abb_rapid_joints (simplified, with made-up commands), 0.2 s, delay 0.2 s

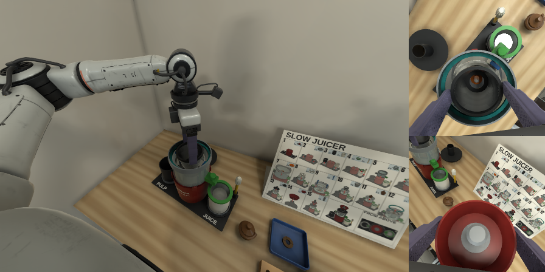R joints 95 97 -42 136 -54 90 -170, 296 -275 409, 44 36 -82, 64 -77 0, 123. L joints 105 53 -93 109 -78 96 11, 426 237 255, 0 0 -100, -72 -69 0, 94. Torso joints 363. Base. Camera 147 39 584, 70 35 -62, 45 -89 0
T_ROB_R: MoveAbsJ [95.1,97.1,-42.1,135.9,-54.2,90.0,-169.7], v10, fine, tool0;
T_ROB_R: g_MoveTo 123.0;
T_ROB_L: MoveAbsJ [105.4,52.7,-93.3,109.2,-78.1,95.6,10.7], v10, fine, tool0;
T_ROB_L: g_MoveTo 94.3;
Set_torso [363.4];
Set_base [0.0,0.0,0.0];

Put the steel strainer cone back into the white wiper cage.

T_ROB_R: g_MoveTo 113.1;
T_ROB_L: MoveAbsJ [103.3,53.2,-94.2,110.1,-80.3,93.5,10.9], v60, fine, tool0;
T_ROB_L: g_MoveTo 84.4;
Set_base [-0.1,0.0,0.0];
